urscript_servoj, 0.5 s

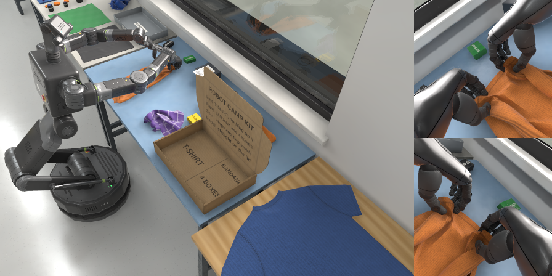R joints 89 5 -76 38 84 -53 3, 711 14 18, -10 19 -98, 87 49 0, 15, tips 16 36 121, 21 63 124, 4 68 124, -12 66 122, -27 67 109. L joints 86 28 -76 67 69 -55 30, 689 111 18, -5 -19 -98, -97 23 0, 15, tips 16 -36 122, 21 -64 124, 4 -67 124, -13 -66 122, -28 -67 110. Torso joints 190. Base. Camera -169 -1655 1385, 39 56 -74, 82 -57 1
servoj([1.5541, 0.0853, -1.3260, 0.6649, 1.4695, -0.9169, 0.0564]) # right
rq_move(216) # right
set_thumb([0.016, 0.036, 0.121]) # right
set_index([0.021, 0.063, 0.124]) # right
set_middle([0.004, 0.068, 0.124]) # right
set_ring([-0.012, 0.066, 0.122]) # right
set_little([-0.027, 0.067, 0.109]) # right
servoj([1.4940, 0.4808, -1.3214, 1.1753, 1.1973, -0.9567, 0.5318]) # left
rq_move(216) # left
set_thumb([0.016, -0.036, 0.122]) # left
set_index([0.021, -0.064, 0.124]) # left
set_middle([0.004, -0.067, 0.124]) # left
set_ring([-0.013, -0.066, 0.122]) # left
set_little([-0.028, -0.067, 0.110]) # left
set_torso([0.190])
set_base([0.000, 0.000, 0.0000])

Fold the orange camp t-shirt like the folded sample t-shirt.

servoj([1.5529, 0.0847, -1.3263, 0.6622, 1.4699, -0.9180, 0.0556]) # right
rq_move(194) # right
set_thumb([0.015, 0.028, 0.124]) # right
set_index([0.021, 0.064, 0.125]) # right
set_middle([0.004, 0.067, 0.125]) # right
set_ring([-0.012, 0.065, 0.122]) # right
set_little([-0.027, 0.066, 0.109]) # right
servoj([1.4931, 0.4804, -1.3216, 1.1739, 1.1976, -0.9563, 0.5311]) # left
rq_move(214) # left
set_index([0.021, -0.063, 0.124]) # left
set_middle([0.004, -0.066, 0.124]) # left
set_ring([-0.013, -0.063, 0.122]) # left
set_little([-0.027, -0.064, 0.110]) # left
set_base([0.000, 0.000, -0.0001])
